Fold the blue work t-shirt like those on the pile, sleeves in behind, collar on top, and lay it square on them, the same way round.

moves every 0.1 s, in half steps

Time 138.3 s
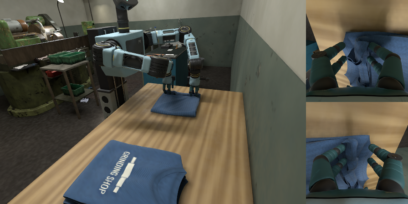C528 R522624521510596527535471589050t518467631i519533631m481534631r481467631e501554434 L565624505510596526466528410050t518533631i519467631m481467631r481534631e554535558

R510498533506500497500 L511498534506500497500e499490516
R511500534r500501501 L511500534506500497500
R510500533506500497500 L511500534
R511500531506500497500 L511498534504500499500
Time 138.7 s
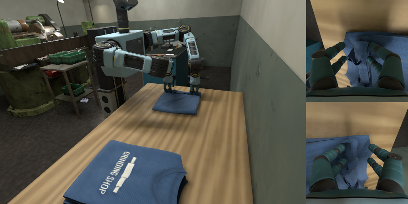C528 R524624527511595529534469589050t518467631i519533631m481534631r481467632e501556438 L567624511511595528466531411050t518533631i519467631m481467631r481533631e553534561

R508498528506500497500 L510498533507500499500
R508498525506500497500 L508498528t501500500
R507498521 L507498524506500497500
R504498516506500497500r500501499 L506498517504500499500
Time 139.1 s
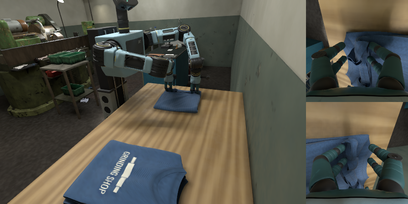C528 R526624531512594531534467588050t518467631i519533631m481534631r481467632e501557441 L569623516512594531466533412050t519533631i519467631m481467631r481533631e553533564

R501498513 L503498511504500499500r500498500
R500496506r500500499 L500496506
R499494501500500500500 L499494501500500500500t500500499
R497488497497500500500 L497488497497500500500
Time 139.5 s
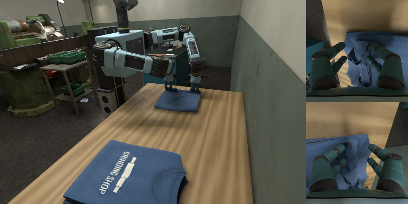C528 R526623532512594532534465587050t518467631i519533631m481534631r481467631e501557441 L570623517512594532466534412050t519533631i519467631m481467631r481533631e553533564

R496484496496500501500 L496484496r500499499
R496478493 L494478494496500501500t499500500
R494474492496500501500 L493474490r500501500
R493470487e504474493 L493468487496500501500t500500501
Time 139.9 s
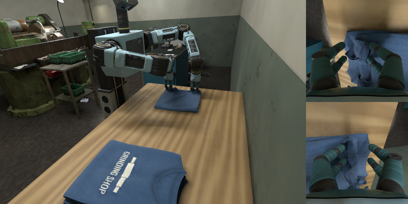C528 R526620531512595530534467588050t518467631i519533631m481534631r481467631e502555441 L569620516511595530466532412050t518533631i519467631m481467631r481532631e553532566

R490466484496500501500e503476489 L492466483
R490464479496500501500e501476482 L492464480496500501500
R490466479496500501500e501480484 L489466477
R492476483 L490474482
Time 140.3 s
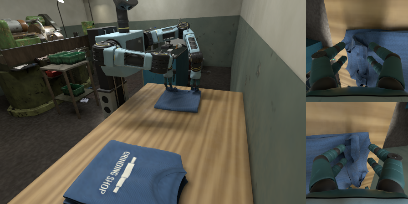C528 R524614528511595528534469589050t518467631i519533631m481534631r481467631e502551439 L568614513511595528466530411050t519533631i519467631m481467631r481533631e552529566

hold
R496494496
hold
hold
hold
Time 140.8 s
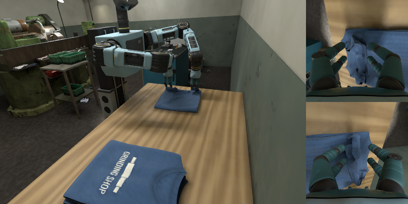C528 R524613527511595528534470589050t518467631i519533631m481534631r481467631e502550438 L567613512511595528466530411050t519533631i519467631m481467631r481533631e552529565

R499500487t500505500i500490500m500489500r500510500
R499500476 L496498499499500501500
R502502462499500501500t500505500i500495500m500495500r500505500 L494498497497500500500
R502502451t500505500i500496500m500496500r500504500 L492498497496500501500
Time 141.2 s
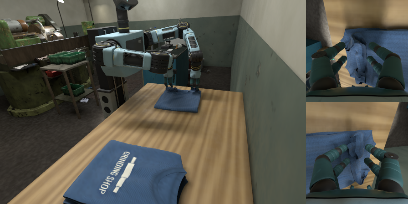C528 R524613524511595528534470589037t518472631i519526631m481525631r481475631e502550435 L567613512510596527466529411050t519533631i519467631m481467631r481533631e552529566

R504502439t500505500 L490498496
R504502431497500500500t500503499i500494499m500494499r500505499 L489498494496500501500
R504504422t500507498i500487497m500487497r500513497 L489498494496500501500
R504504417t500503499i500496499m500496499r500503499 L489498494496500501500
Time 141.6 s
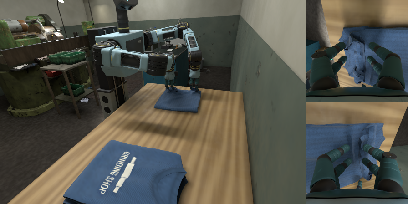C528 R525614514511596527535471589027t518477630i519520630m481520630r481480630e499550426 L566613511510596525466527410050t519533631i519467631m481467631r481533631e552529566

R504506414496500501500t500500501i500503501m500503501r500497501 L487500496496500501500
R507504411 L487500496496500501500
R507504411i500505501m500505501 L487500496494500503500
R506504412e465486439 L489498494
